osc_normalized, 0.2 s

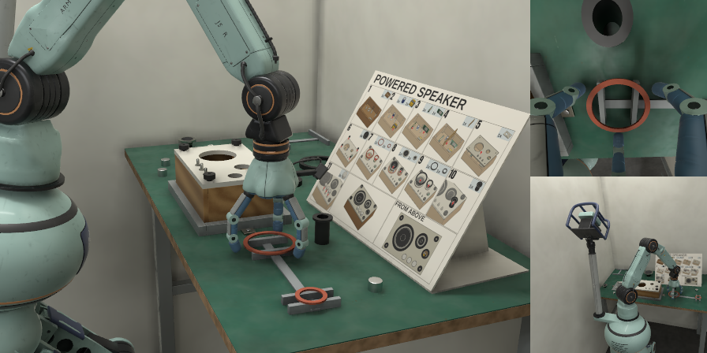R 332 -290 21, 0 0 -100, -54 -84 0, 105, tips 0 -61 147, 53 30 147, -52 30 147. Base. Camera -30 -1246 481, 33 89 -32, 94 -34 0

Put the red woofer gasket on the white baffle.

[0.000, 0.000, 0.000, 0.000, 0.000, 0.000, -0.31, 0.000, 0.029, 0.002, -0.033, -0.020, 0.000, 0.048, -0.026, 0.000, 0.000, 0.000, 0.000]
